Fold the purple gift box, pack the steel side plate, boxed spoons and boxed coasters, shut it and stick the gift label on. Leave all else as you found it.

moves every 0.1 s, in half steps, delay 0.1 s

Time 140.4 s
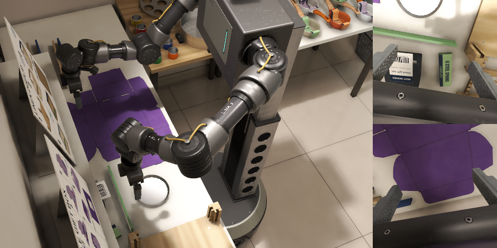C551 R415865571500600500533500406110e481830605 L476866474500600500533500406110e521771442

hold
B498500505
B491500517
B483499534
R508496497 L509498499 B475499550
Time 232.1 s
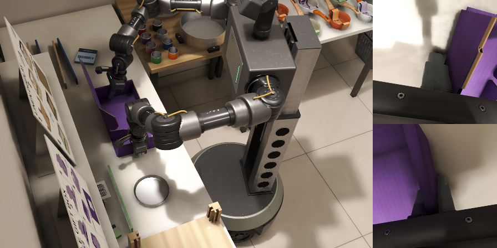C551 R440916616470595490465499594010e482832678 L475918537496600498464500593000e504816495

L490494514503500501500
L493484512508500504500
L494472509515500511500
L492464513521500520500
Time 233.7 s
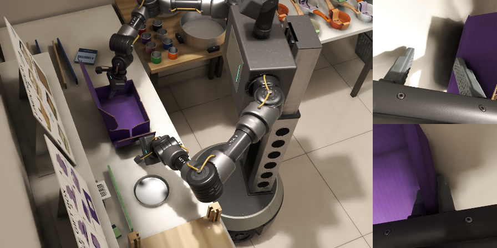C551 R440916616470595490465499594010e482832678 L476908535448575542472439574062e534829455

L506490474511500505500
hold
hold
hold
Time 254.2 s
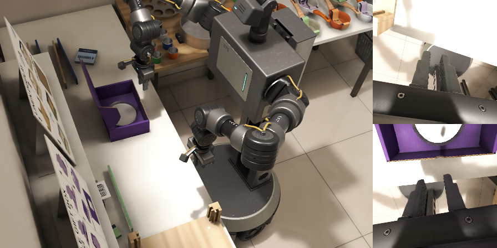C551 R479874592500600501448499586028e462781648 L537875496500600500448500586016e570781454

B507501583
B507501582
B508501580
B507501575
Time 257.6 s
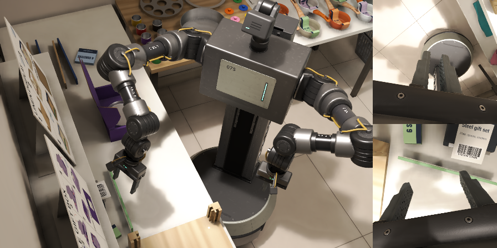C551 R466875475478596483425494566074e461787539 L596875475500600500410500544016e651781460

R443546403481516515503
R447568412481516515500
R452586419480516514500
R458600425480514514500e535616459
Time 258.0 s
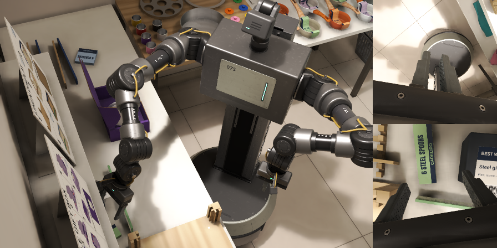C551 R454883455467591476434496575082e469799528 L596874475500600500410500544016e651781460

R461600432482514512500e542622462 Le500500500
R475568459487508509500
R488526482493504505503
hold
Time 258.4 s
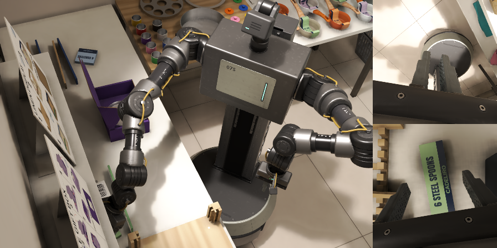C551 R447902442458586470441499580082e477820520 L596875475500600500410500544016e651781460

hold
R503500501
hold
hold
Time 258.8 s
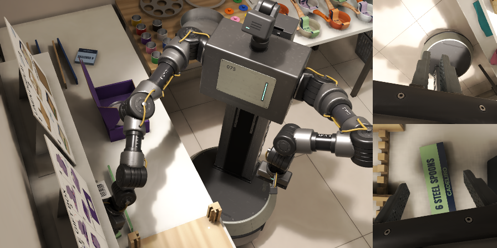C551 R446902442457585469441500581085e478820520 L596874475500600500410500544016e651781460

hold
hold
R500524500500500500491
R500550500498500501487
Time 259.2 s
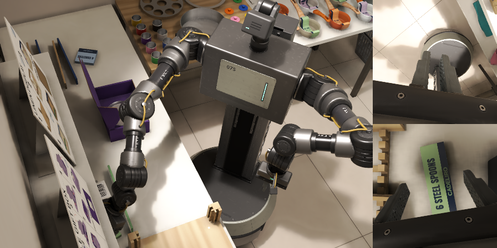C551 R446902442457585469441500581085e478820520 L596875475500600500410500544016e651781460

R501560502
R500550500
R501540502
R501534502
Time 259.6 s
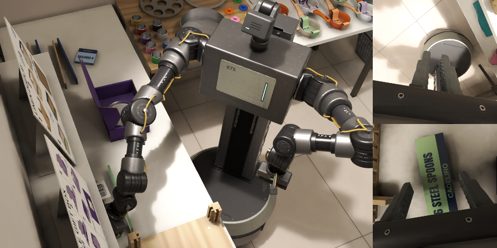C551 R446912441457585469441500581072e480828520 L596875475500600500410500544016e651781460

R500520500
hold
hold
R501500502500500500461
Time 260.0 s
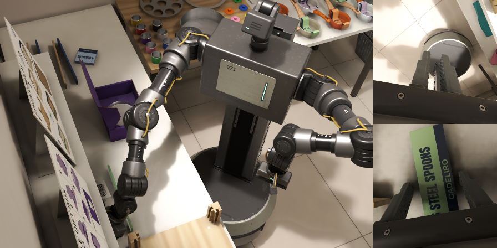C551 R447916442457585468441500581072e481832519 L596875475500600500410500544016e651781460

hold
hold
hold
hold
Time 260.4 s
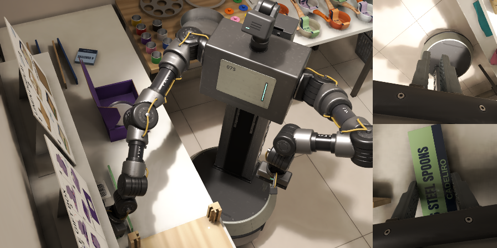C551 R447916442457584468441500581050e481831519 L596875475500600500410500544016e651781460

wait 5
R499500498
hold
hold
R498500501
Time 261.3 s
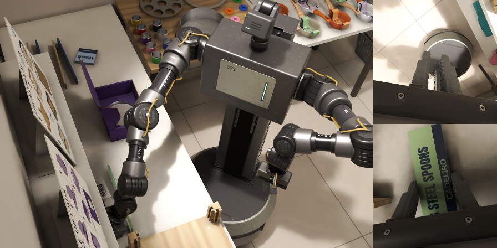C551 R447916441457585468441500581049e482832519 L596875475500600500410500544016e651781460

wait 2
R498484501
R500466500
R503436501500498500500
R511416502503494498500e472442512
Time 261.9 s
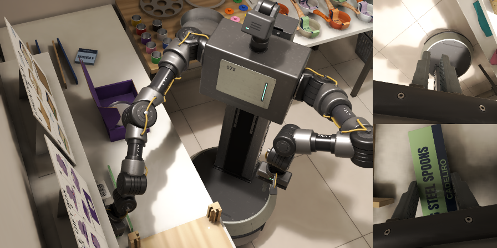C551 R446912441457585468441500581049e480829520 L596875475500600500410500544016e651781460

R531410510509476496500e462428519 Le500500500
R559418515517456493500
R581428522523438491500
R595432525525426490500
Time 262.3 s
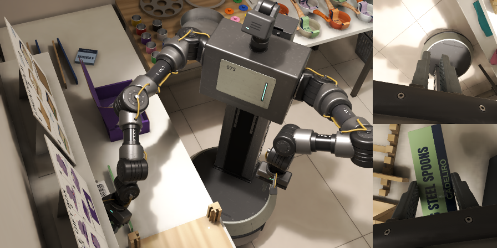C551 R454896444466588467426496567049e473816523 L596875475500600500410500544016e651781460

R603434526525420490500
R604436528519418489500
R602436529514418488500
R602436529511418488500
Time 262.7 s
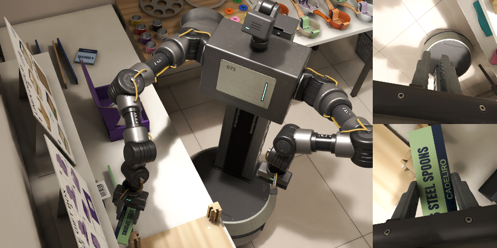C551 R474883449490594469402495517049e469801528 L596875475500600500410500544016e651781460

R603434526507418488500
R603434526501416487500
R604434528496416483500
R604436528491416484500e498462518
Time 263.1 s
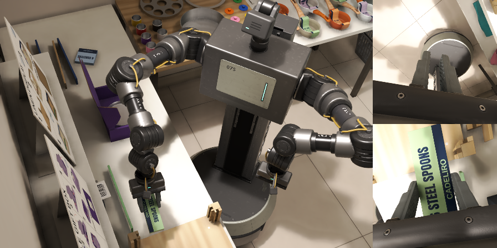C551 R495870454514595473408503461049e468792532 L596875475500600500410500544016e651781460

R604436528486418483500e500466514
R604434528483418482500e500470514
R604434528479420480500
R597438525478424481500
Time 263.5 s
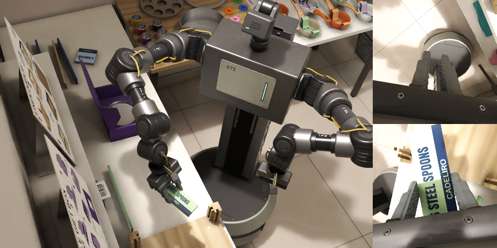C551 R515857460539590479443505418049e468785535 L596874475500600500410500544016e651781460

R563460518484450487500
R527482508
hold
hold
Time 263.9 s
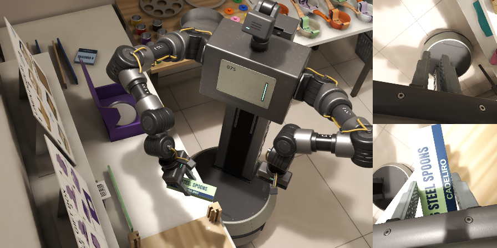C551 R526851462550585483469500405049e468783535 L596875475500600500410500544016e651781460

hold
B496500504
B486500517
R502496503 B472499535
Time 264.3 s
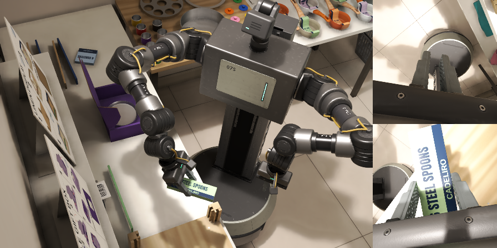C551 R527851462551585484470500405049e469783535 L597875475500600500410500543016e651781461

R509492506 L507496507 B460498552
L511496509 B451497562
B448497564
R501498504 B450497560
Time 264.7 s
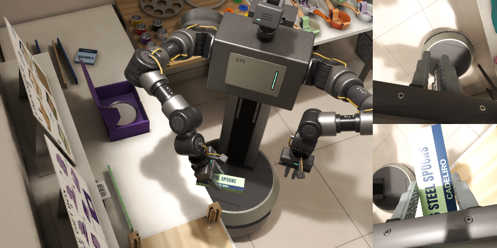C551 R555850471552585492485500401049e483783533 L623875495500600500404500529016e674781484

B459498550
B471499535
B486500516
R493504493 L494502492 B496500501
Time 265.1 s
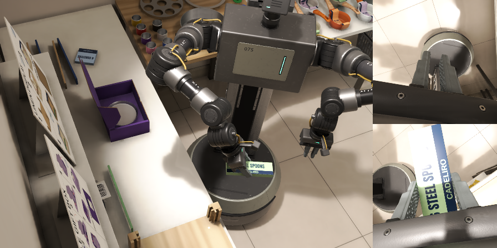C551 R577850483553585498498499400049e500783534 L641874515500600500401500516016e696781514

B501500490
B501500481
B501500472
R499494506 B501500464
